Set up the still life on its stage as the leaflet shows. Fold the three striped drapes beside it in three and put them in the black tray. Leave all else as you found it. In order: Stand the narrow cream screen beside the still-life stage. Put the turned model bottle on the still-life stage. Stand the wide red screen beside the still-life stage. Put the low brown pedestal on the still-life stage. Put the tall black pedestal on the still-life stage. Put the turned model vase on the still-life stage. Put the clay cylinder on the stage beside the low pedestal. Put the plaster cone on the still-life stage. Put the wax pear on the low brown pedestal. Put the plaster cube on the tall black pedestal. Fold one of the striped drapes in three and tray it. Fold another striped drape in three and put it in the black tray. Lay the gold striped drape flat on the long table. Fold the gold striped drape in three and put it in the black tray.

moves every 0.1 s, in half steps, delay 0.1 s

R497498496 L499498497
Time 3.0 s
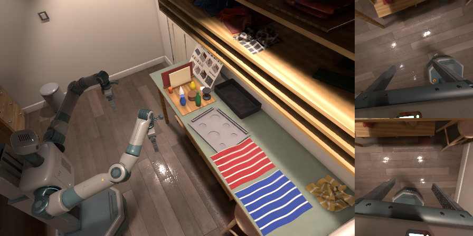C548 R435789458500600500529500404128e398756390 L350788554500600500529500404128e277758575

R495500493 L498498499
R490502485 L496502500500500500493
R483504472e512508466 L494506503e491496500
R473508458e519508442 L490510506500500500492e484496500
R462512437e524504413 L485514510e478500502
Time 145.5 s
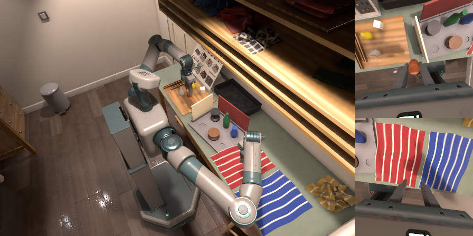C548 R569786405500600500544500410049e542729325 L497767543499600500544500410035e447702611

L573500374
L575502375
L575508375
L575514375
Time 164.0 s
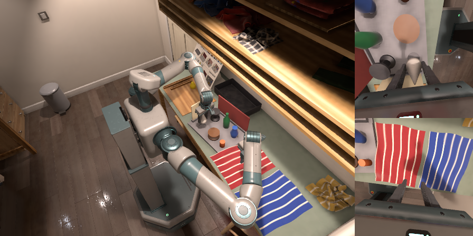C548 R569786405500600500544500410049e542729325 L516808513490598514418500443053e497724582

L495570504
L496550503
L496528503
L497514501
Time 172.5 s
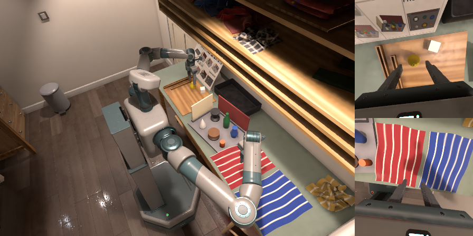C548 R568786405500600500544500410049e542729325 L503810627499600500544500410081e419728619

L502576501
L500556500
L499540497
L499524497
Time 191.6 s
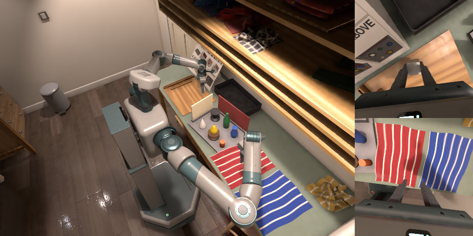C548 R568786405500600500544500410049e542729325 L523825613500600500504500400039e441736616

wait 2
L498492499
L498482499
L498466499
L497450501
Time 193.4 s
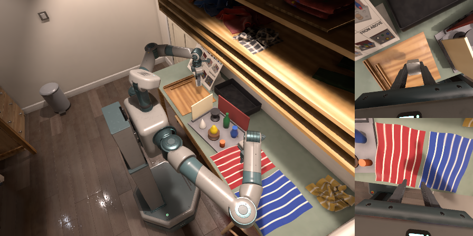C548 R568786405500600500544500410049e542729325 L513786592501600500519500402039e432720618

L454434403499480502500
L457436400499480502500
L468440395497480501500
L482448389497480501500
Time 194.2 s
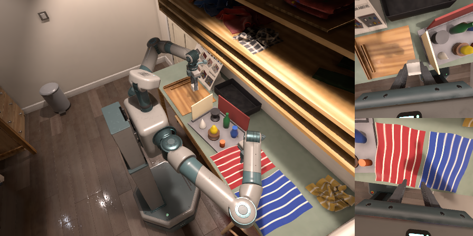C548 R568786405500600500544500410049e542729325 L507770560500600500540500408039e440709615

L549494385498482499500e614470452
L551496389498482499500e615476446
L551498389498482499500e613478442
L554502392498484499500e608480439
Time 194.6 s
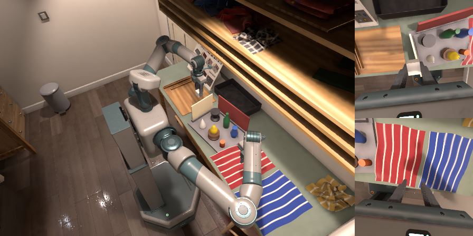C548 R569786405500600500544500410049e542729325 L515769542500600500549500413039e458703608

L563514405498484499500
L573530427498486499500
L581550463
L582566498
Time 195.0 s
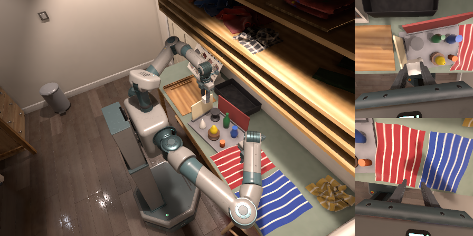C548 R569786405500600500544500410049e542729325 L525772527499600500556500417039e474701598

L579578524499498497500
L570586535
L554590530
L537588523
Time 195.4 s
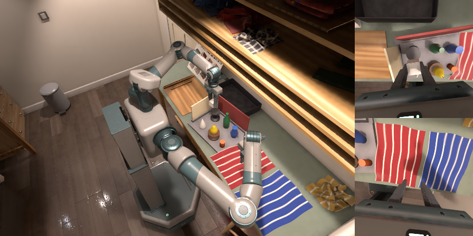C548 R569786405500600500544500410049e542729325 L537784529499600499557500418039e482709594

L520580514e512548500
L507570508e511540497
L501552503e508530498
L499538502e505522498
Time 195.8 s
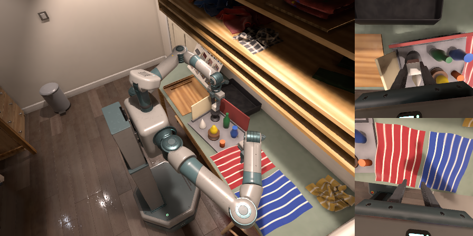C548 R569786405500600500544500410049e542729325 L541797531500600500557500418039e484717594

L497520501
hold
hold
hold
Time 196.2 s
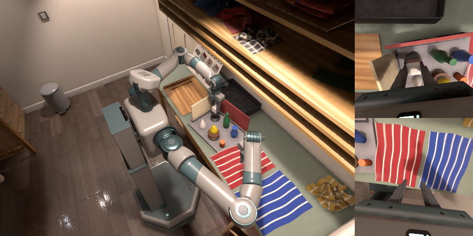C548 R569786405500600500544500410049e542729325 L541801531500600500557500418039e485719594

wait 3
L498498503
hold
hold
L497498501
hold
hold
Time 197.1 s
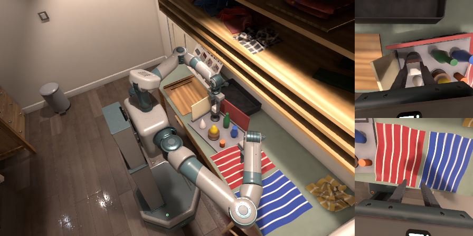C548 R569786405500600500544500410049e542729325 L541801532500600500557500418039e485719594

hold
L497500501
L497502501
L496504500
hold
L496504500
L497504501
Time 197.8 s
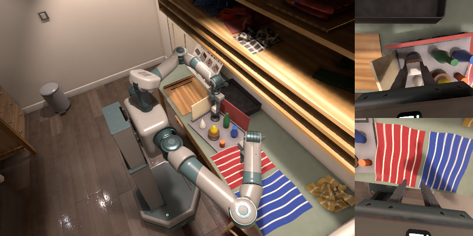C548 R569786405500600500544500410049e542729325 L541802532500600500557500418039e485720594

L497504501
L497504501
L498504499
L498504499
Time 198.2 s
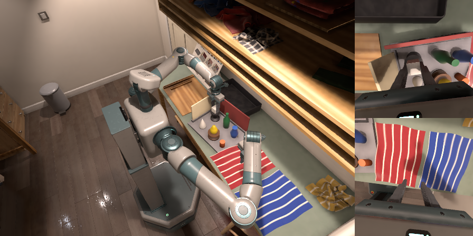C548 R569786405500600500544500410049e542729325 L541802532500600500557500418039e485720594

L497498501
hold
hold
hold
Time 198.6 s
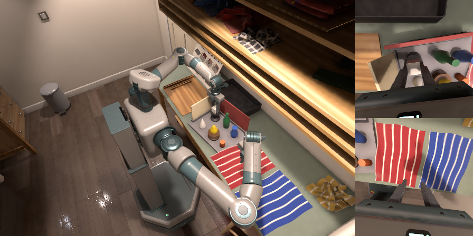C548 R569786405500600500544500410049e542729325 L541803532500600500557500418039e485720594

hold
hold
L497498501500500500519
hold
hold
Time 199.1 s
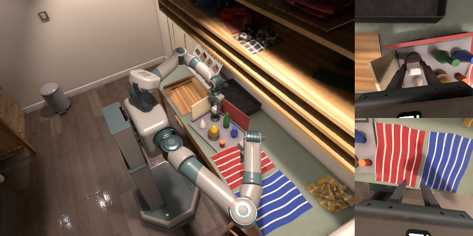C548 R569786405500600500544500410049e542729325 L541803532500600500557500418058e485720594

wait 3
R496498503500498500500 L498492499
R494496506500494500500 L498482499
R494496510500488500500 L498466499
R491496516500484500500 L497450501
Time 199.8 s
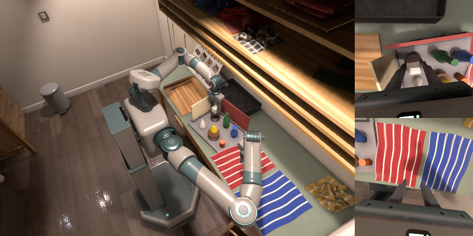C548 R568786406500600500545500411049e542729325 L541801532500600500557500418058e485720594

R491494520500478500500 L496430503
R488494525500472500500 L497416501
R488492530500466500500 L495402493500506500500
R486492533500462500497 L489400482500514500497
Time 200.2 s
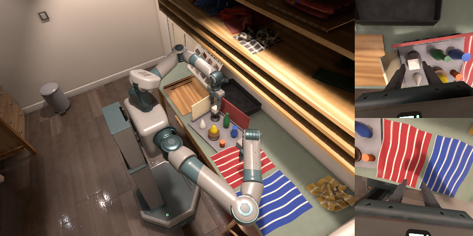C548 R567785409500600500556500417049e544729327 L541791532500600500557500418058e484715594

R487492536500460500500 L484422468500526500500e507454483
R487492536501458498500 L477450455500534500500
R487492536501458498500 L474476449500540500500
R486492533500456500500 L473490446500542500497
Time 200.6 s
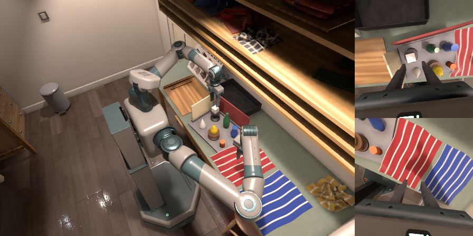C548 R566784414500600500572500431046e549729331 L539779527501600500546500411055e484708593

R486494533500456500500 L473494446500544500500
R486494533500458500500 L472496443500544500500
R486494533500458500500 L472496443500546500500
R486492533500458500497 L474496444500546500497
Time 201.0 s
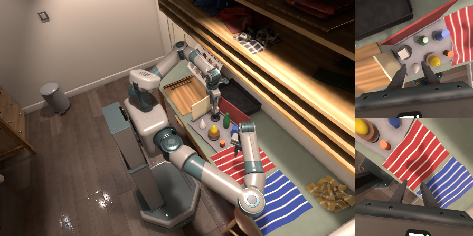C548 R564784419500600500586500450046e552729336 L535779518501600500524500403052e487707589

R486492533500458500500 L479496444500544500500
R486492533500458500500 L482498446500544500500
R486492533500456500500e525496533 L487498447500544500500
R486492533500456500500e525496533 L490500448500544500497
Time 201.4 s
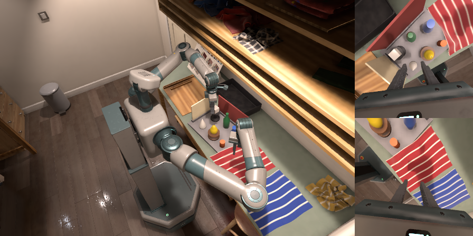C548 R562783424500600500596500471043e556730340 L532778509501600500499500400049e492707585

R486492533500456500500e524496534 L493500450500544500500
R486494533500458500500e524500534 L495500451500544500500
R486492533501458498500e523500533 L497500452500544500500
R486492533501458498497e523500536 L497500452500544500497
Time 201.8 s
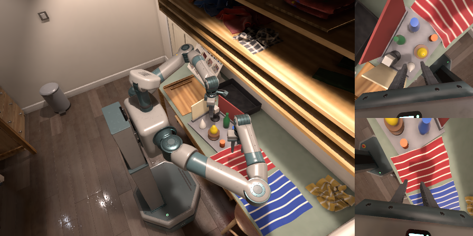C548 R560782429500600500600500494043e560729345 L531778501500600500475501403046e497707580

R486492533501458498500e523500536 L497500452500544500500
R486492533500458500500e524500539 L497500452500544500500
R486494533500458500500e522502538 L497500452500544500500
R487494536500458500500e523502541 L497500452500544500497
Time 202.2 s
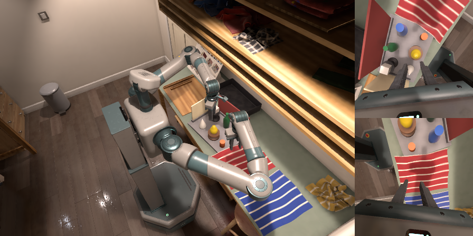C548 R559781434500600500599500517040e563729351 L531779494500600501453501412043e501708574

R485494535500458500500e523502541 L497500452500546500500
R485492535500458500500e519498540 L497500452498544499500
R486492533500460500500 L498500455498542499500
R487492532500464500500 L498500458498538499500
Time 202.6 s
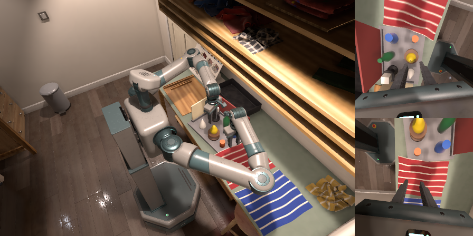C548 R557780440500600500592500539040e567729357 L531779486500600500433500426040e506709568

R489494528500468500500 L497500464500532500500
R489494524500474500497 L496500470500526500497
R490496517500480500500 L497500477500520500497
R493496512 L497500485500514500500
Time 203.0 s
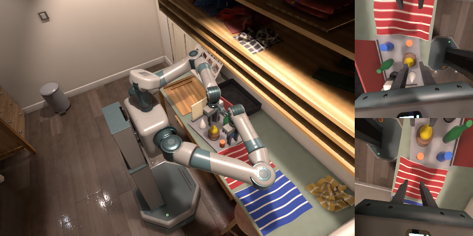C548 R556780444500600500584500554037e569728362 L531779481500600500421500438037e509710563

R495496509500492500500
hold
hold
hold
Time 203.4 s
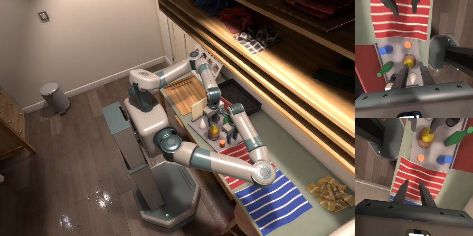C548 R555779445500600500581500558037e570728364 L531779479500600500418500442037e510710561

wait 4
R495498502
hold
hold
hold
B500499499
B498491490
